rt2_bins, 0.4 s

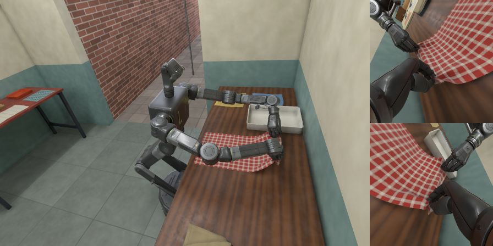R 662 -119 88, 24 1 -97, -4 100 0, 0, tips 11 50 120, 20 55 125, 3 58 126, -13 49 122, -28 51 110. L 660 104 89, 24 -3 -97, 13 99 0, 0, tips 14 -46 121, 22 -58 126, 3 -58 126, -13 -51 122, -27 -53 110. Base. Camera 550 -1005 986, -34 74 -58, 94 32 -13

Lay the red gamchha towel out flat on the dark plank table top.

0 129 128 127 128 128 128 255 128 128 128 128 128 128 128 128 128 128 128 128 128 128 128 129 128 127 128 128 128 255 128 128 128 128 128 128 128 128 128 128 128 128 128 128 128 128 128 128
